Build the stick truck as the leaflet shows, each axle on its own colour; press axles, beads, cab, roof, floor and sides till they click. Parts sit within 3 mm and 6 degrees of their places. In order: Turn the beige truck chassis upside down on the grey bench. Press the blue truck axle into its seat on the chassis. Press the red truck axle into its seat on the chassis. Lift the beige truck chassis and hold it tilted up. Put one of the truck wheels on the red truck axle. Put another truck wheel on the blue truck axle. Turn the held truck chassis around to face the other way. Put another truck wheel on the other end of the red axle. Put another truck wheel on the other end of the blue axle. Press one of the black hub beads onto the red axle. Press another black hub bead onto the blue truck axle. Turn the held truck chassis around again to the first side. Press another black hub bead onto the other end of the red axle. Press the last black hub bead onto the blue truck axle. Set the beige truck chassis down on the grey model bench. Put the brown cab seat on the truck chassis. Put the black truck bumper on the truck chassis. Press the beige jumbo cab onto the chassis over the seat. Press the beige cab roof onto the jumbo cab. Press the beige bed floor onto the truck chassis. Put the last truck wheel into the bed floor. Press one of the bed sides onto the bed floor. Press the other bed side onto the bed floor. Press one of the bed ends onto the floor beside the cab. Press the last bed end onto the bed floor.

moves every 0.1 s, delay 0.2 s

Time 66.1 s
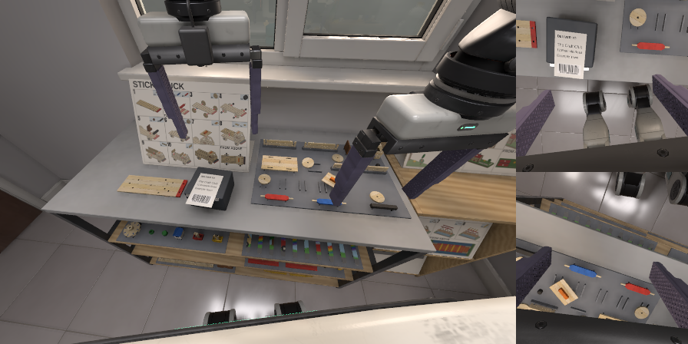C549 R550565292500600500401500489128e613482253 L480551320500600500599500511128e416501284 E494549

hold
B500500502
B500500509
B500500518
B500500527
L499500500 B500500536
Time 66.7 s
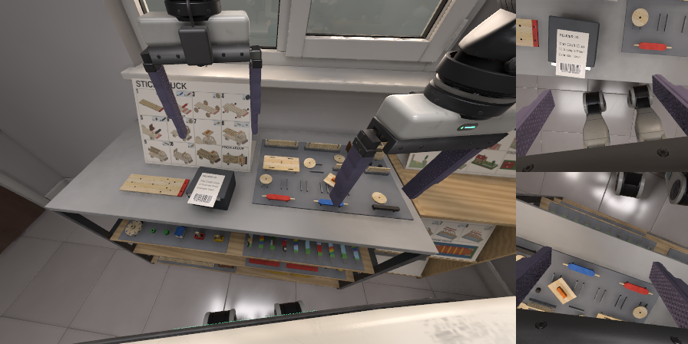C549 R550565292500600500401500489128e613482252 L480551320500600500599500511128e417501285 E494549

R499500500 B500500544
B500500551
B500500557
B500500563
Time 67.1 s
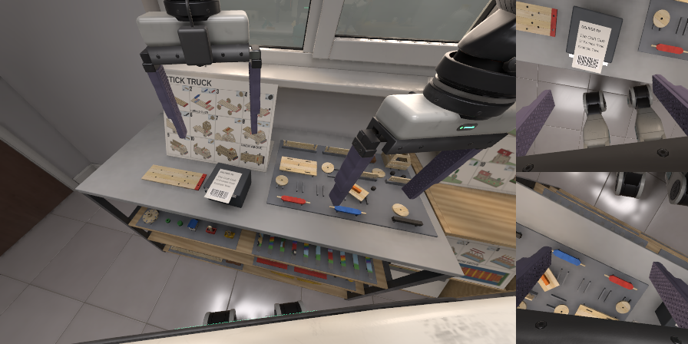C549 R550565292500600500401500489128e614482251 L479551320500600500599500511128e417501286 E494549

B500500568
L499500500 B500500573
B500500576
B500500578
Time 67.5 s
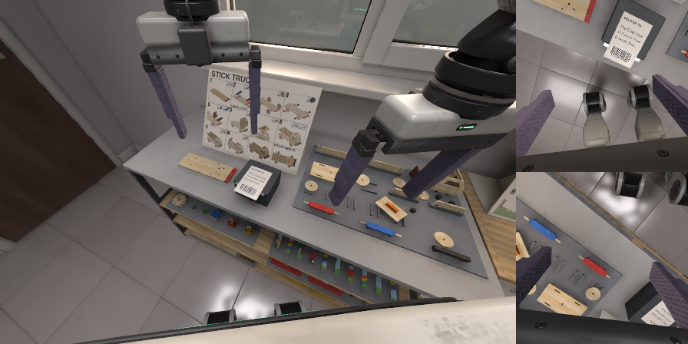C549 R550565292500600500401500489128e614482250 L479551320500600500599500511128e418501286 E494549

R500500501 B500500579
B500500580
B500500579
B500500578
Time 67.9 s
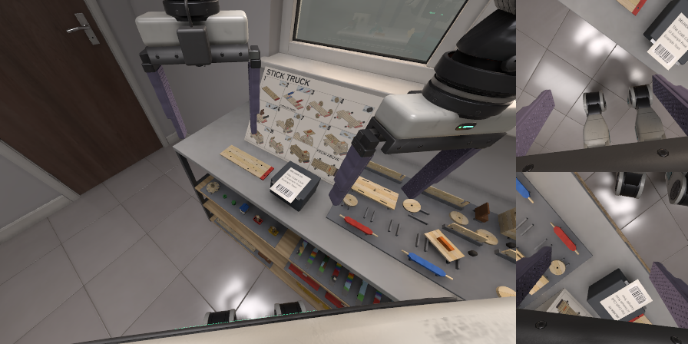C549 R550565292500600500401500489128e614482250 L479551320500600500599500511128e418501286 E494549

B500500575
B500500571
B500500566
B500500561
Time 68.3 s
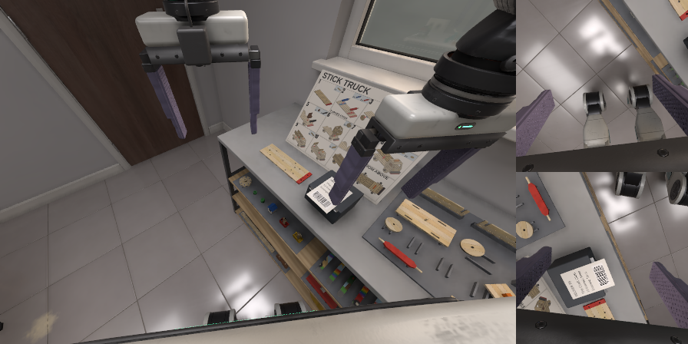C549 R550565292500600500401500489128e614482251 L479551320500600500599500511128e418501286 E494549

B500500554
R500500499 B500500547
L501500500 B500500540
B500500532
